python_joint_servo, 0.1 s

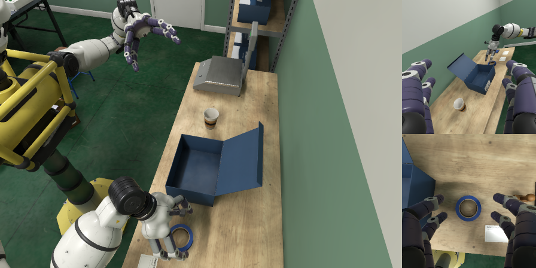R joints 70 35 -53 105 58 -101 137, 813 -257 126, 43 5 -90, 13 -99 0, 135, tips 29 -81 234, 29 80 235, -29 80 235, -29 -80 235. L joints 5 71 40 135 -68 56 -114, 527 386 484, 65 -73 -18, -73 -56 -39, 202, tips 29 117 235, 29 -117 234, -29 -117 234, -29 117 234. Torso joints 574. Camera 916 -504 1061, -10 62 -78, 98 21 4
right.servo_j([1.224, 0.613, -0.922, 1.824, 1.015, -1.771, 2.386])
right.gripper.move(0.135)
right.move_thumb(0.029, -0.081, 0.234)
right.move_index(0.029, 0.080, 0.235)
right.move_middle(-0.029, 0.080, 0.235)
right.move_ring(-0.029, -0.080, 0.235)
left.servo_j([0.093, 1.243, 0.701, 2.350, -1.187, 0.970, -1.994])
left.gripper.move(0.202)
left.move_thumb(0.029, 0.117, 0.235)
left.move_index(0.029, -0.117, 0.234)
left.move_middle(-0.029, -0.117, 0.234)
left.move_ring(-0.029, 0.117, 0.234)
torso.move(0.574)

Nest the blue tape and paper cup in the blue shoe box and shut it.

right.servo_j([1.214, 0.613, -0.925, 1.822, 1.005, -1.760, 2.384])
right.gripper.move(0.136)
right.move_thumb(0.029, -0.080, 0.235)
right.move_index(0.029, 0.081, 0.234)
right.move_middle(-0.029, 0.081, 0.234)
right.move_ring(-0.029, -0.081, 0.234)
left.servo_j([0.093, 1.244, 0.699, 2.349, -1.187, 0.969, -1.995])
